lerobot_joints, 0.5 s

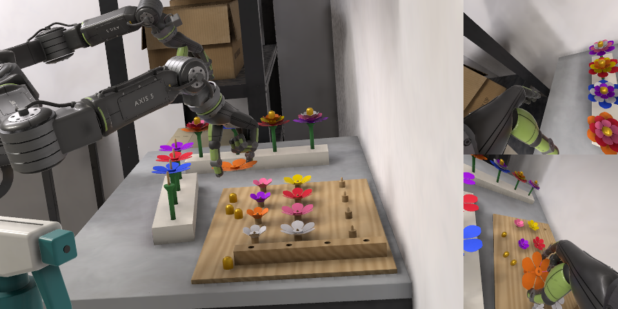R joints 118 108 -106 109 88 -65 -6, 363 -518 138, 1 -1 -100, 99 11 1, 43, tips 15 7 124, 15 87 125, 7 43 70, -10 40 63, -22 39 57. L joints 98 12 -81 64 -116 80 -128, 646 37 236, 0 0 -100, -100 0 0, 96, tips 15 12 123, 21 -106 124, 4 -106 125, -13 -107 122, -28 -104 102. Torso joints 379. Base. Camera -398 -1589 482, 56 79 -24, 80 -59 -10
{"right_j1.pos": 117.5, "right_j2.pos": 108.4, "right_j3.pos": -106.4, "right_j4.pos": 108.8, "right_j5.pos": 87.9, "right_j6.pos": -64.6, "right_j7.pos": -5.6, "right_grip.pos": 45, "right_thumb_x.pos": 14.9, "right_thumb_y.pos": 6.6, "right_thumb_z.pos": 123.9, "right_index_x.pos": 14.8, "right_index_y.pos": 86.6, "right_index_z.pos": 125.0, "right_middle_x.pos": 6.6, "right_middle_y.pos": 43.2, "right_middle_z.pos": 70.4, "right_ring_x.pos": -10.0, "right_ring_y.pos": 40.2, "right_ring_z.pos": 63.1, "right_little_x.pos": -21.5, "right_little_y.pos": 39.5, "right_little_z.pos": 57.1, "left_j1.pos": 98.1, "left_j2.pos": 12.4, "left_j3.pos": -81.0, "left_j4.pos": 63.9, "left_j5.pos": -116.5, "left_j6.pos": 79.9, "left_j7.pos": -128.3, "left_grip.pos": 100, "left_thumb_x.pos": 15.1, "left_thumb_y.pos": 12.0, "left_thumb_z.pos": 123.1, "left_index_x.pos": 21.1, "left_index_y.pos": -105.6, "left_index_z.pos": 124.2, "left_middle_x.pos": 4.0, "left_middle_y.pos": -106.2, "left_middle_z.pos": 125.3, "left_ring_x.pos": -12.6, "left_ring_y.pos": -106.9, "left_ring_z.pos": 121.5, "left_little_x.pos": -28.2, "left_little_y.pos": -104.4, "left_little_z.pos": 102.2, "t1.pos": 379.3, "forward.pos": 0.0, "left.pos": 0.0, "turn_left.pos": 0.0}

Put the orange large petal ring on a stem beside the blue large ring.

{"right_j1.pos": 119.7, "right_j2.pos": 117.1, "right_j3.pos": -98.9, "right_j4.pos": 120.2, "right_j5.pos": 98.8, "right_j6.pos": -76.8, "right_j7.pos": -19.0, "right_grip.pos": 30, "right_thumb_x.pos": 15.0, "right_thumb_y.pos": 10.0, "right_thumb_z.pos": 123.9, "right_index_x.pos": 14.8, "right_index_y.pos": 84.0, "right_index_z.pos": 125.1, "right_middle_x.pos": 6.5, "right_middle_y.pos": 43.2, "right_middle_z.pos": 70.9, "right_ring_x.pos": -10.0, "right_ring_y.pos": 40.3, "right_ring_z.pos": 62.9, "right_little_x.pos": -21.3, "right_little_y.pos": 39.5, "right_little_z.pos": 57.1, "left_j1.pos": 98.1, "left_j2.pos": 12.2, "left_j3.pos": -81.0, "left_j4.pos": 63.7, "left_j5.pos": -116.5, "left_j6.pos": 79.8, "left_j7.pos": -128.4, "left_grip.pos": 100, "left_thumb_x.pos": 15.0, "left_thumb_y.pos": 12.0, "left_thumb_z.pos": 123.1, "left_index_x.pos": 21.1, "left_index_y.pos": -105.6, "left_index_z.pos": 124.2, "left_middle_x.pos": 4.0, "left_middle_y.pos": -106.2, "left_middle_z.pos": 125.3, "left_ring_x.pos": -12.6, "left_ring_y.pos": -106.9, "left_ring_z.pos": 121.5, "left_little_x.pos": -28.2, "left_little_y.pos": -104.3, "left_little_z.pos": 102.2, "t1.pos": 379.0, "forward.pos": 0.0, "left.pos": -0.1, "turn_left.pos": 0.0}
